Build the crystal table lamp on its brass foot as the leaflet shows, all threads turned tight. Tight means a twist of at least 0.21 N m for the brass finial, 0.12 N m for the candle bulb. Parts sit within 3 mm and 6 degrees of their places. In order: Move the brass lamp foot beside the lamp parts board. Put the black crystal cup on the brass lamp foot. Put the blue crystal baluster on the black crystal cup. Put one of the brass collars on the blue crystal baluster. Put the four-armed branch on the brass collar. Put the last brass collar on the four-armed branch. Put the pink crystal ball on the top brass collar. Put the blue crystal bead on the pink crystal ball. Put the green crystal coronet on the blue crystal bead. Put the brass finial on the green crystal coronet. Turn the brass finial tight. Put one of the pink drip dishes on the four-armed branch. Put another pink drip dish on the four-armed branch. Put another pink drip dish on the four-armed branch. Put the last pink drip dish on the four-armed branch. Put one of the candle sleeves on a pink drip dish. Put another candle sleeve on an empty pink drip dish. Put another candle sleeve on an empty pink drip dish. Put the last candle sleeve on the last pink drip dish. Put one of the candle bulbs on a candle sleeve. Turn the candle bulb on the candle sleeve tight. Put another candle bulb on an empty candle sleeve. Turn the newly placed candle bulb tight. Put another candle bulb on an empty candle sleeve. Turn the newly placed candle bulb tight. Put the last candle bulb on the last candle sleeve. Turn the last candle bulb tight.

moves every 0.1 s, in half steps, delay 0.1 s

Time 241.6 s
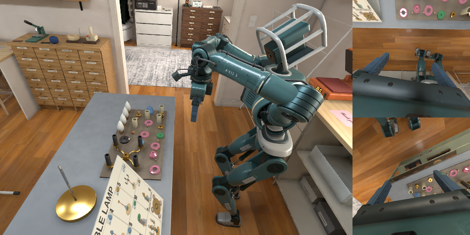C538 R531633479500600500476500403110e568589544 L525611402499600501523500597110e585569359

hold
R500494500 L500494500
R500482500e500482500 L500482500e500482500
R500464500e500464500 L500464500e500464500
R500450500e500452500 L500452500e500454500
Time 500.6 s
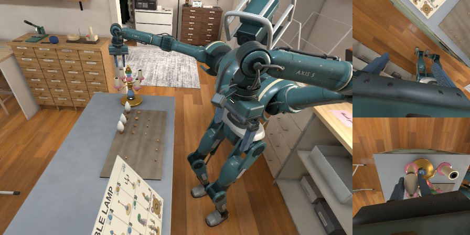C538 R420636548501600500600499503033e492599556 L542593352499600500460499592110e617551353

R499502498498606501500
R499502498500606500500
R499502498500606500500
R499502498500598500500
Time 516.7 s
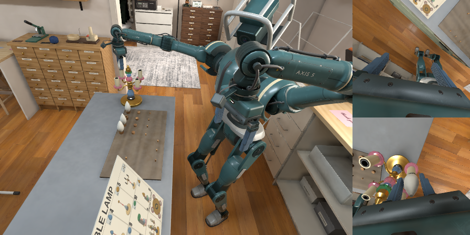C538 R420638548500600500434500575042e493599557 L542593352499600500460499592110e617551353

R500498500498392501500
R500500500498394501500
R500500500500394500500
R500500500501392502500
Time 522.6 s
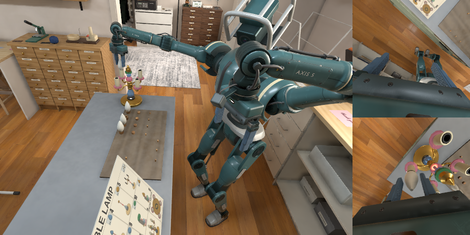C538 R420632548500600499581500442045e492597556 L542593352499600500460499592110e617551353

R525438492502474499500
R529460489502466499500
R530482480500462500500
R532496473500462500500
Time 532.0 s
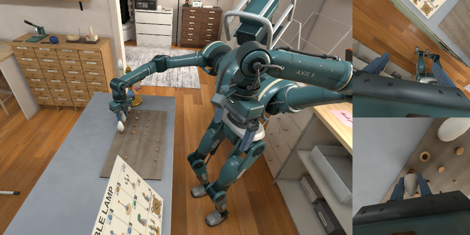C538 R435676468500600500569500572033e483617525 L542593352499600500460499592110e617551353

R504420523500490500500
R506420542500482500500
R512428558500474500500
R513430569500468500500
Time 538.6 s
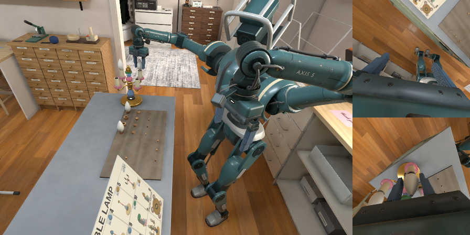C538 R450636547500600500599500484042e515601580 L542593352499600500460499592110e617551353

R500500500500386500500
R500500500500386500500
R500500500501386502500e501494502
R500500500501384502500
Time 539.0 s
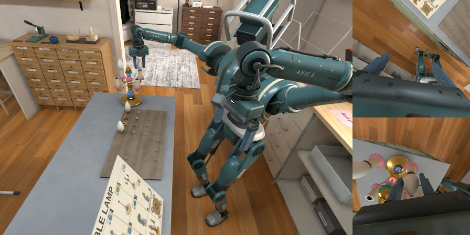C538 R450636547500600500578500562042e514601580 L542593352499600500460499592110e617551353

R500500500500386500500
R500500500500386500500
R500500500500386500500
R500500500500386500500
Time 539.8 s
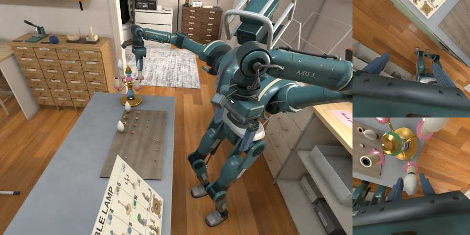C538 R450636547500600500432500573042e514601580 L542593352499600500460499592110e617551353

R500500500498384501500
R500500500501386502500
R500500500501386502500
R500500500500386500500
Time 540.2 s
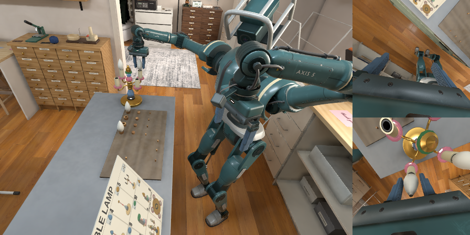C538 R450636547500600500400500499042e514601580 L542593352499600500460499592110e617551353

R500500500500386500500e501492502 Le500502500
R500500500500386500500
R500498500500386500500
R500502500500386500500
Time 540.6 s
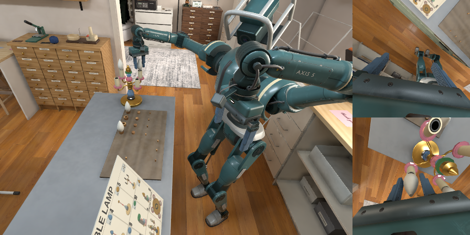C538 R450636547500600500433500426042e515600580 L542593352499600500460499592110e617551353

R500502500500386500500
R500500500500394500500
R500500500500432500500
R500500500501474502500
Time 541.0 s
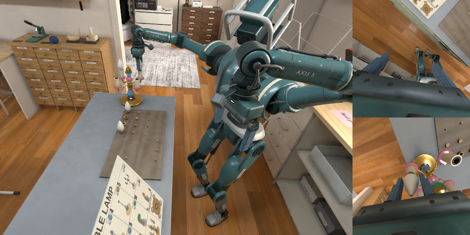C538 R450637547500600500497500400042e514600580 L542593352499600500460499592110e617551353

hold
R500500500500500500460
R500500500500500500460
R500500500500500500464
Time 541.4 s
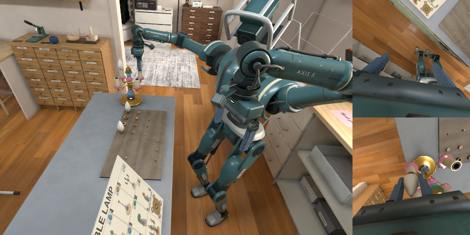C538 R450637547500600500499500400033e515600580 L542593352499600500460499592110e617551353

hold
R500500500500508500500
R500500500500546500500
R500500500500588500500
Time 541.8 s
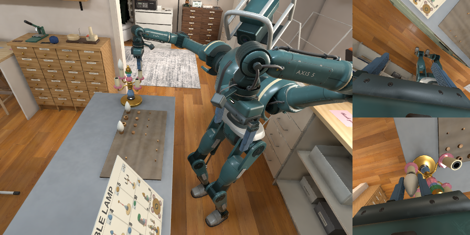C538 R450637547500600500486500401033e515600580 L542593352499600500460499592110e617551353

R500500500499610498500
R500500500499614498500
R500500500500614500500
R500500500500616500500
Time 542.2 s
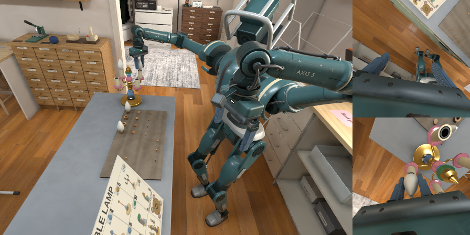C538 R450637547500600500419500442032e514601580 L542593352499600500460499592110e617551353

R500500500500614500500
R500500500500614500500
R500500500500614500500
R500500500500616500500
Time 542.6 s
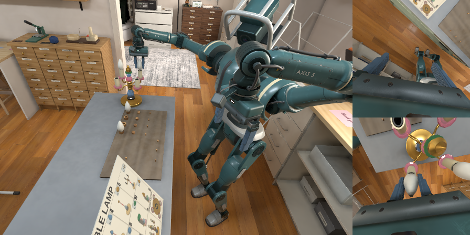C538 R450637547500600500402500520032e514601580 L542593352499600500460499592110e617551353

R500500500500614500500e501494502 Le500502500
R500500500500614500500
R500500500498614501500
R500500500500614500500
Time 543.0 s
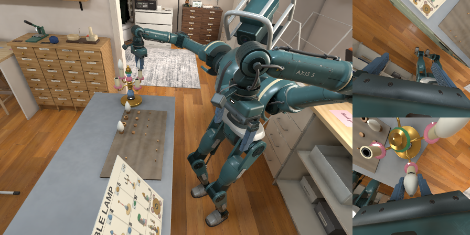C538 R450637547500600500449500586032e515600580 L542593352499600500460499592110e617551353

R500500500499614498500
R500500500499616498500
R500500500500616500500
R498500501498614501500
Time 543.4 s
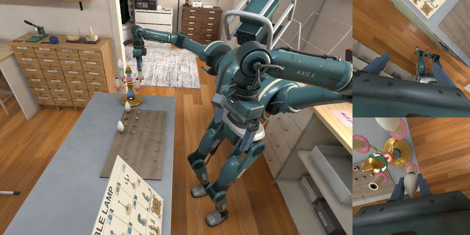C538 R450637547500600501529499596032e515601580 L542593352499600500460499592110e617551353

R498500501498614501500
R498500501498614501500
R498500501498616501500
R498500501498616501500
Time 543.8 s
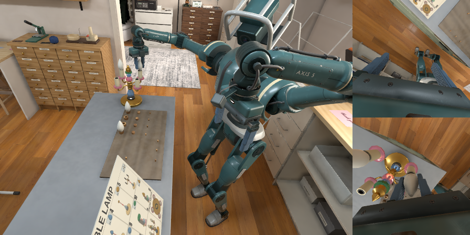C538 R450637547500600501590500543032e514601580 L542593352499600500460499592110e617551353

R498500501498614501500
R498500501498614501500e503492503 Le500502500
R498500501498614501500
R498500501500608500500
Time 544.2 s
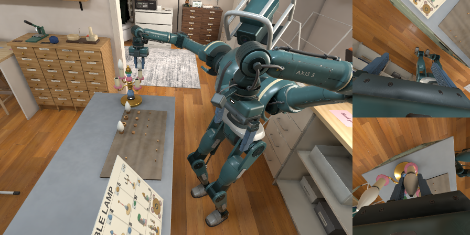C538 R450637547500600500593500463032e515600580 L542593352499600500460499592110e617551353

R500500500500568500500
R500500500500526500500
hold
hold
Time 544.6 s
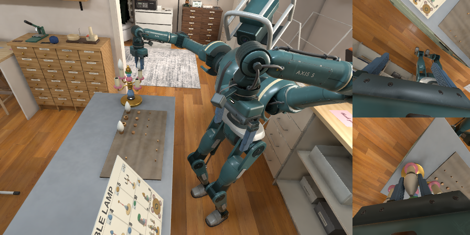C538 R450637547500600500577500437032e515600580 L542593352499600500460499592110e617551353

R500500500500500500510
R500500500500500500509
hold
hold
R500500500500492500500
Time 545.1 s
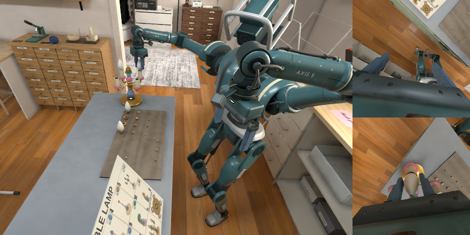C538 R450637547500600500577500437041e515600580 L542593352499600500460499592110e617551353

R500500500500454500500
R500500500500412500500
R500500500501390502500
R500500500500386503500
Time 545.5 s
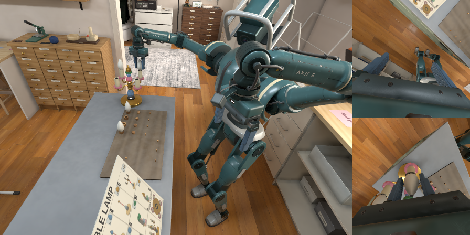C538 R450637547500600500597500474041e515601580 L542593352499600500460499592110e617551353

R500500500500388500500
R500500500500388500500
R500500500500386500500
R500500500500386500500
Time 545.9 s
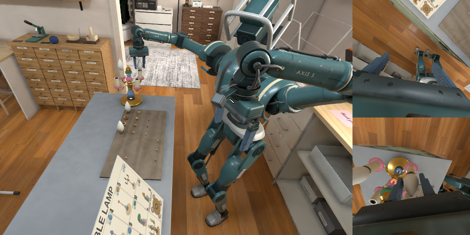C538 R450637547500600500585500553041e515601580 L542593352499600500460499592110e617551353

R500500500501386502500
R500500500501384502500
R500500500500386500500
R500500500500386500500
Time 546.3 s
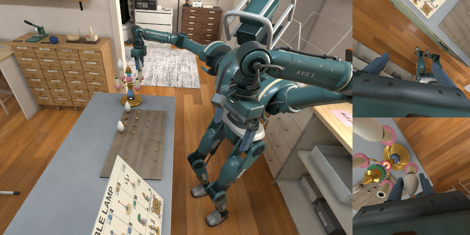C538 R450637547500600500518500598041e514601580 L542593352499600500460499592110e617551353

R500500500500386500500e501494502 Le501500502
R498500501500386500500
R498498501498386501500
R500500500500386500500
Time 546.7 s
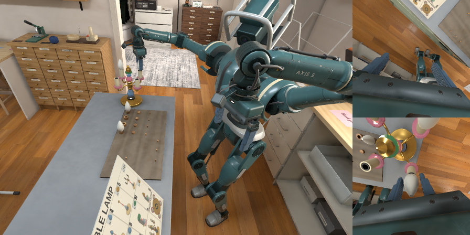C538 R450637547500600500440500580041e515600580 L542593352499600500460499592110e617551353

R502500499500384500500
R502500499500384500500
R500500500500386500500
R498500501501386502500
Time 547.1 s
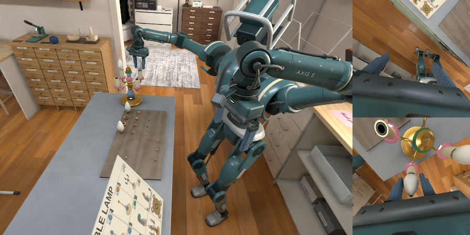C538 R450637547500600500400500509041e515601580 L542593352499600500460499592110e617551353

R500500500500386500500
R500500500500388500500
R500500500500386500500
R500500500500384500500
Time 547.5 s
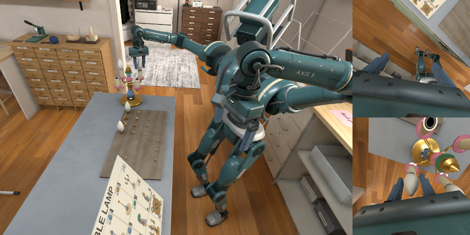C538 R450637547500600500426500433041e514601580 L542593352499600500460499592110e617551353

R500500500500386500500
R500500500500392500500e501496502
R500500500500432500500
R500500500500474500500
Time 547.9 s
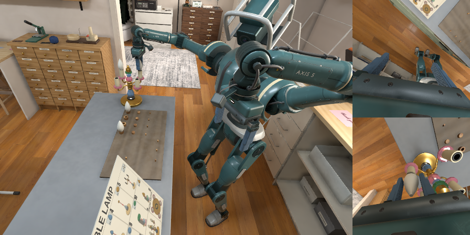C538 R450637547500600500494500400041e515600580 L542593352499600500460499592110e617551353

hold
R500500500500500500460
hold
R500500500
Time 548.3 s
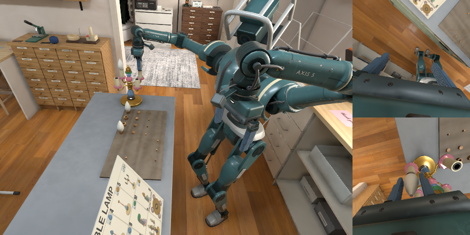C538 R450637547500600500499500400035e515601580 L542593352499600500460499592110e617551353

hold
R500500500500508500500
R500500500500548500500
R500500500500588500500
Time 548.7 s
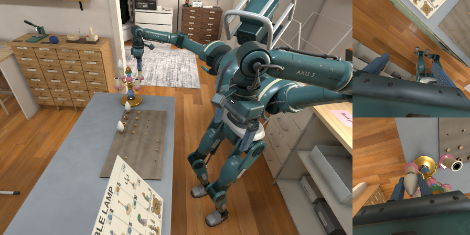C538 R450637547500600500493500400033e515601580 L542593352499600500460499592110e617551353

R500500500500608500500
R500500500500614500500
R500500500500614500500
R500500500500614500500
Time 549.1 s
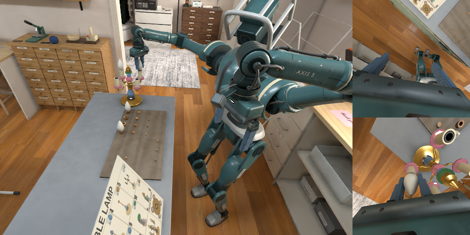C538 R450637547500600500425500434033e515601580 L542593352499600500460499592110e617551353

R500500500500614500500
R500500500500614500500
R500500500500614500500
R500500500500616500500e501494502 Le500502500
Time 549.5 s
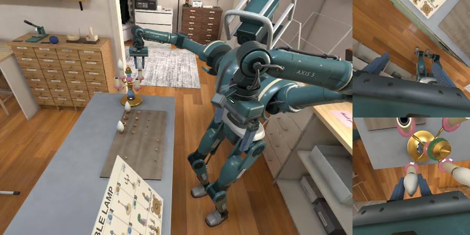C538 R450637547500600500400500510033e515601580 L542593352499600500460499592110e617551353

R500500500500616500500
R499500498500614500500
R499500498500614500500
R500500500498614501500
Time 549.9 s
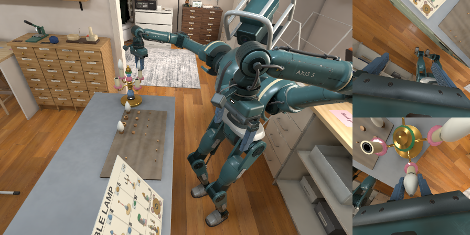C538 R450637547500600501441500580033e515601580 L542593352499600500460499592110e617551353

R500500500498614501500
R500500500499614498500
R499500498499614498500
R497500500497616500500
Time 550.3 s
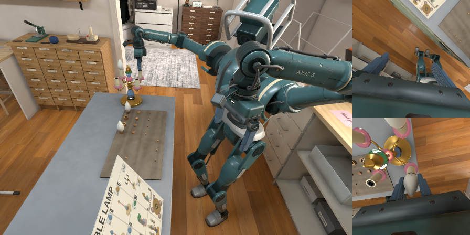C538 R450637547500600501519499598033e515601580 L542593352499600500460499592110e617551353

R498500501498614501500
R498500501498614501500
R498500501498616501500
R498500501498614501500
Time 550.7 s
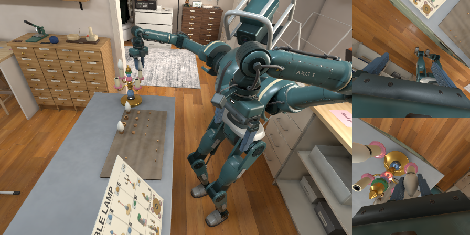C538 R450638547500600500585500552033e515601580 L542593352499600500460499592110e617551353

R498500501498614501500e501494502 Le500502500
R498500501500616500500
R498500501500614500500
R500500500500608500500
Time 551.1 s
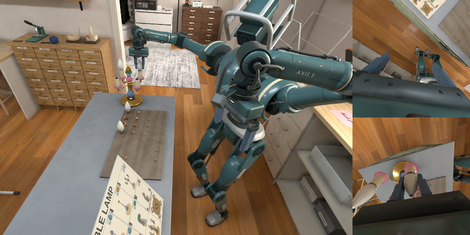C538 R450638547501600500596500472033e515601580 L542593352499600500460499592110e617551353

R500500500500568500500
R500500500500526500500
hold
hold
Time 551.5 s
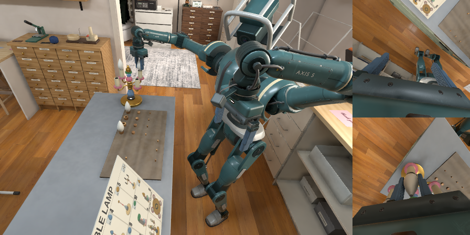C538 R450638547500600500577500436033e515601580 L542593352499600500460499592110e617551353

R500500500500500500510
R500500500500500500509
hold
hold
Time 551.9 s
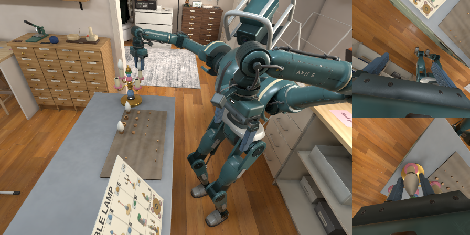C538 R450638547500600500577500436042e515601580 L542593352499600500460499592110e617551353

R500500500500492500500
R500500500500454500500
R500500500500414500500
R500500500501392502500
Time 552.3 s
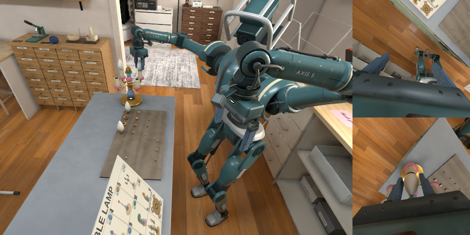C538 R450638547500600500593500463042e515601580 L542593352499600500460499592110e617551353

R500500500501388502500
R500500500500388500500
R500500500500388500500
R500500500500388500500
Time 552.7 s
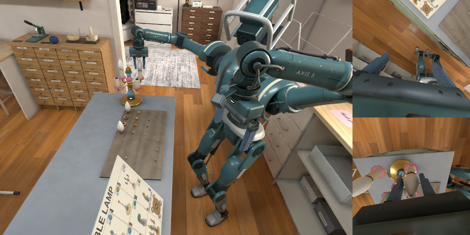C538 R450638547500600500594500533042e515601580 L542593352499600500460499592110e617551353

R500500500500388500500
R500500500500388500500e501494502 Le501500502
R500500500500388500500
R498498501498388501500
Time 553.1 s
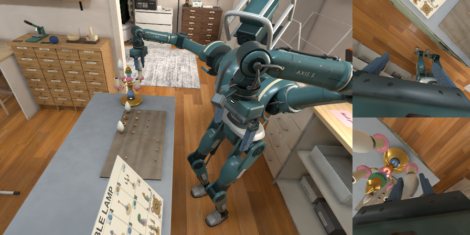C538 R450638547500600500541500591042e515600580 L542593352499600500460499592110e617551353

R500500500500388500500
R500502500501388502500
R500502500500388500500
R500500500500388500500
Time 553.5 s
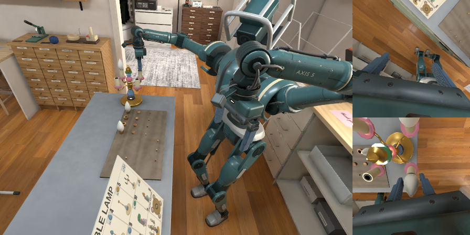C538 R450638547500600500461500592042e515601580 L542593352499600500460499592110e617551353

R500498500500388500500
R500500500500388500500
R500500500500388500500
R500500500498388501500
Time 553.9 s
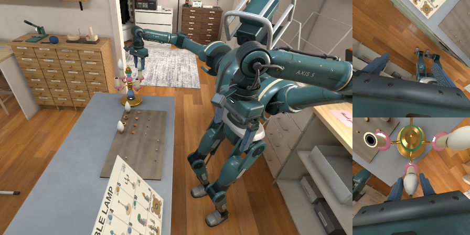C538 R450638547500600500406500535042e514601580 L542593352499600500460499592110e617551353

R500500500498388501500
R500500500500388500500
R500500500501386502500e500496500
R500500500501388502500
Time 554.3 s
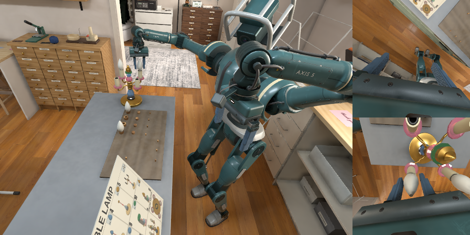C538 R450638547500600500410500456042e515601580 L542593352499600500460499592110e617551353

R500500500500390500500
R500500500500388500500
R500500500500388500500
R500500500501388502500
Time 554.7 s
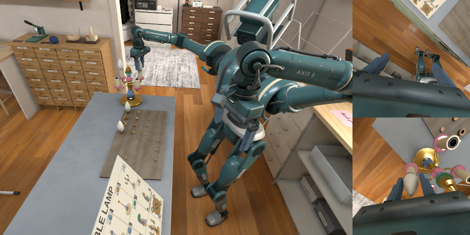C538 R450638547500600500470500404042e515601580 L542593352499600500460499592110e617551353

R500500500501396502500
R500500500500432500500
hold
R500500500500496500500
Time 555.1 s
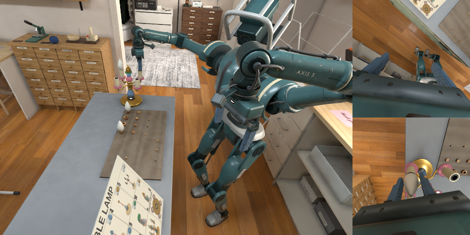C538 R450638547500600500530500405042e515601580 L542593352499600500460499592110e617551353

R500500500500500500496
hold
R500500500500500500496
hold
